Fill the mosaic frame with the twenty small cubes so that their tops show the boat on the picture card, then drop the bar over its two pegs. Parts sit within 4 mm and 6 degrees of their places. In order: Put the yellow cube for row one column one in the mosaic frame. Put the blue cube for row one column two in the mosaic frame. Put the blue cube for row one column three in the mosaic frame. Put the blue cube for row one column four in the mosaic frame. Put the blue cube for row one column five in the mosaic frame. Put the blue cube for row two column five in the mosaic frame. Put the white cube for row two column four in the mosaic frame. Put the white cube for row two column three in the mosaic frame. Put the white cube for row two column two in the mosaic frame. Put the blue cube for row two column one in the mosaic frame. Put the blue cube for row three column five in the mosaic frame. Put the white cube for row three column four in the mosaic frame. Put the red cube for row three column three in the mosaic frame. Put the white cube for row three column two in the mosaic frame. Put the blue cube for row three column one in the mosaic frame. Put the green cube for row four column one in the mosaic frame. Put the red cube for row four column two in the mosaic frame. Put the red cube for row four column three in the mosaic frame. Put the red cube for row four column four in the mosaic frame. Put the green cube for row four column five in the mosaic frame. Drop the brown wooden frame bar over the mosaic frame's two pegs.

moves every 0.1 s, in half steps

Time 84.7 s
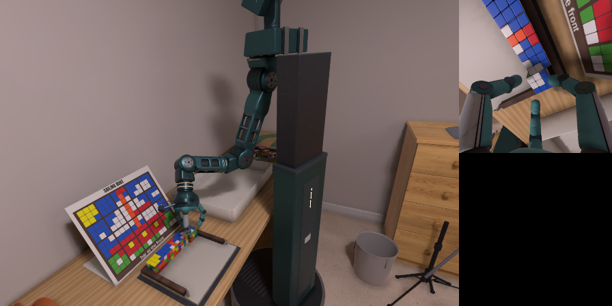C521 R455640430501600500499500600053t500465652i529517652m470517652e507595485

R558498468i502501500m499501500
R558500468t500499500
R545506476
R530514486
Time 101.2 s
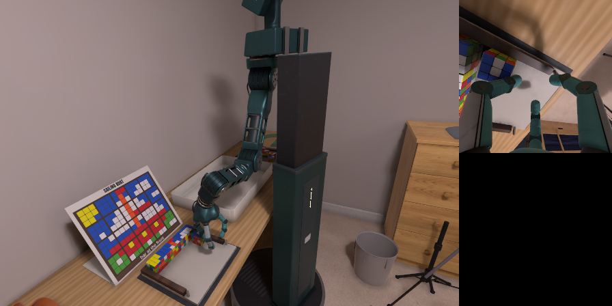C521 R474644418512599493585486449055t500464652i531518652m469518653e515592470

R482500511
hold
hold
hold
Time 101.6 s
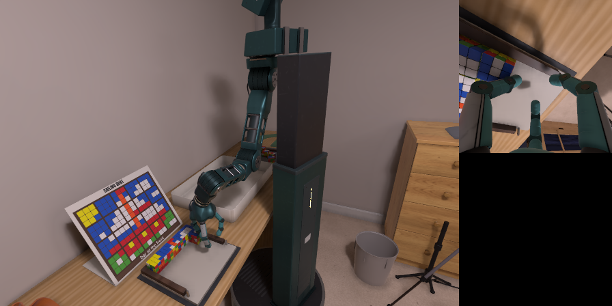C521 R472644419512599493585486449055t500464652i531518652m469518653e515592470

hold
R502478501
R502454507
R493446529499504502500
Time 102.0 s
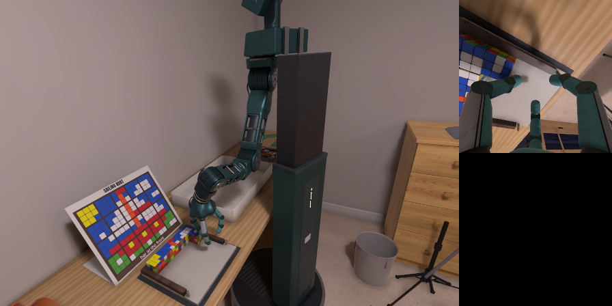C521 R472640420512599493585486449055t500464652i531518652m469518653e515592470

R483452560501508503500
R479464592501512504500
R480478617500516506500
R482490629500522506500
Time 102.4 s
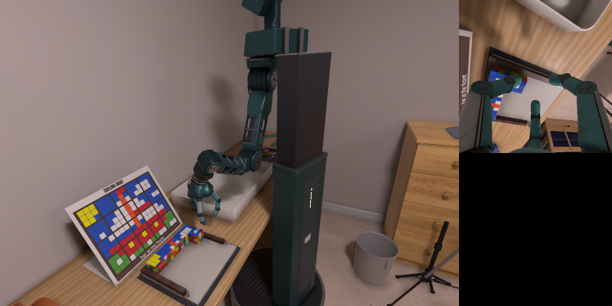C521 R468631438508599492581489442055t500464652i531518652m469518653e517596480

R489496627501524504500
R496500627503526505500
R500500626503528505500
R506500628503532505500
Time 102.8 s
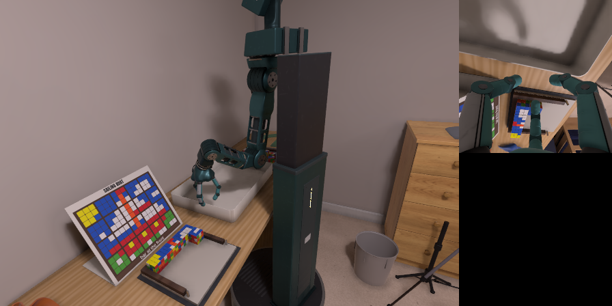C521 R467631466502600491568492427055t500464652i531518652m469518653e525600495

R512502628503536505500
R517502627505542504500
R521500626506546502500
R526502624504548501500
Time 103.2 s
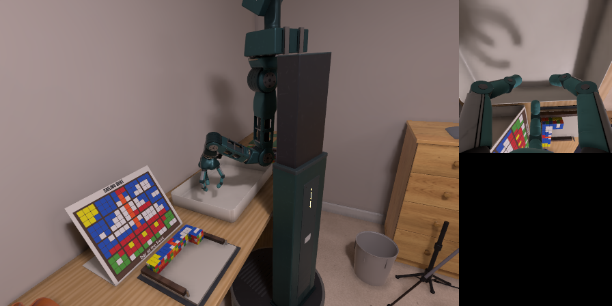C521 R470631494497600492543494410055t500464652i531518652m469518653e535601503

R530502623504550501500
R535502622506554502500
R539502623506558500500
R541502622506558500500
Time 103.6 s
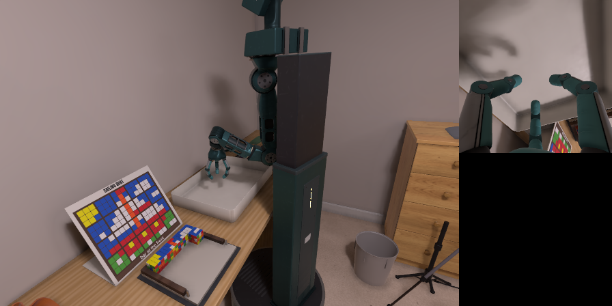C521 R478631521494600496504496400055t500464652i531518652m469518653e542601503

R542500620506558500500
R544500619507558498500
R546502619508556496500
R549502618508554496500
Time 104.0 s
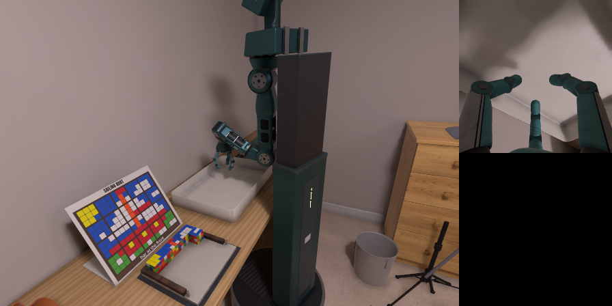C521 R488631547494600502462500407055t500464652i531518652m469518653e538601502

R553500617508552496500
R558500617506548495500
R560500615506546495500
R563500612508544496500
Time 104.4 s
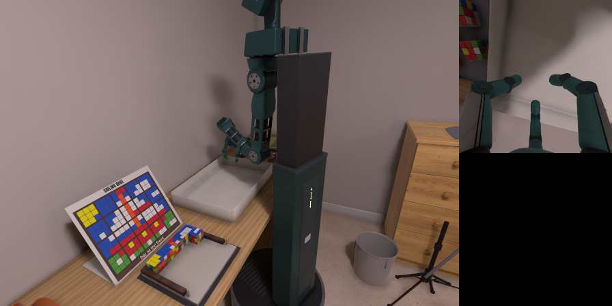C521 R501631571498600506431503427055t500464652i531518652m469518653e530601510

R568500611508544496500
R571500608506542495500
R573500607506540495500
R578500604506538495500
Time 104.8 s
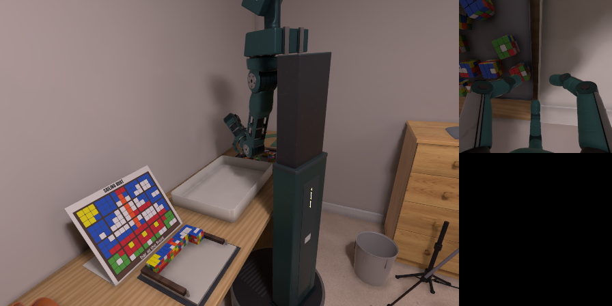C521 R517631595503600509412507453055t500464652i531518652m469518653e525598525

R581500601506538495500
R587502597505538497500
R590504593507538498500
R592510588506538495500
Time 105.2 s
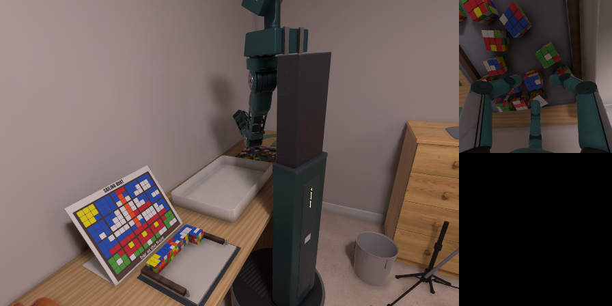C521 R536632615508599511403510480055t500464652i531518652m469518653e527591542

R593516584506536495500
R585522571505530497500
R569524553505524497500
R542528532504516499500
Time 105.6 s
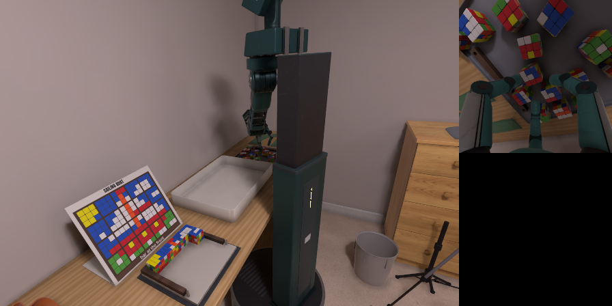C521 R555636630512599511401512503055t500464652i531518652m469518653e533581558

R520528517503508499500
R506518506
hold
hold
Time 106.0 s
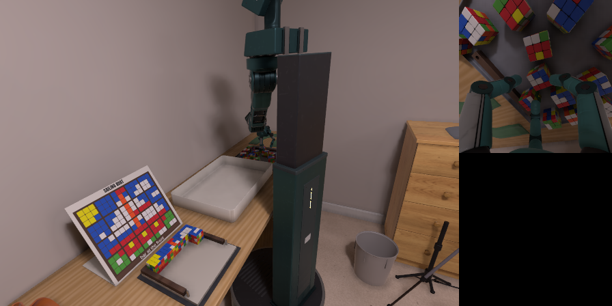C521 R558640632513598511401512506055t500464652i531518652m469518653e534579561

hold
hold
R498520499
R497540501
R497540501
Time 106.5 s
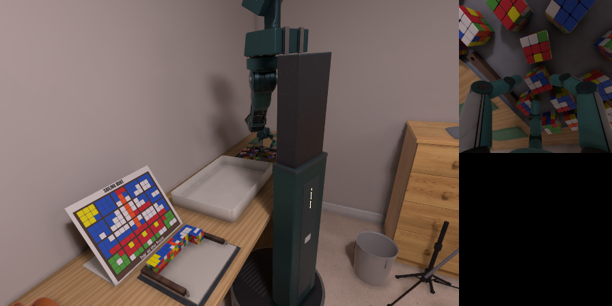C521 R557645632513598511401513506055t500464652i531518652m469518653e534578562

R499530502t500502500i498499500m503498500
R500520500t500504500i496498500m505497500
R500510500
Rt500504500i496498500m504498500
